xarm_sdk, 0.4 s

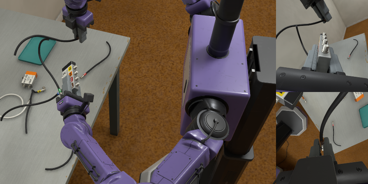R 506 -106 1152, 2 -7 -100, 87 -48 5, 12. L 506 66 1108, 31 -95 0, -67 -22 -71, 24. Camera 231 833 2049, 4 -63 -78, -99 -11 4
right.set_servo_cartesian([506.1, -106.1, 1152.2, 177.3, 2.9, 60.8])
right.set_gripper_position(107)
left.set_servo_cartesian([506.1, 65.7, 1108.4, -90.1, -44.6, -162.1])
left.set_gripper_position(217)

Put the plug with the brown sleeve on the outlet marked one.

right.set_servo_cartesian([486.7, -74.3, 1150.5, 180.5, 5.6, 111.8])
right.set_gripper_position(0)
left.set_servo_cartesian([505.1, 19.5, 1109.5, -89.6, -11.3, -162.3])
left.set_gripper_position(4)
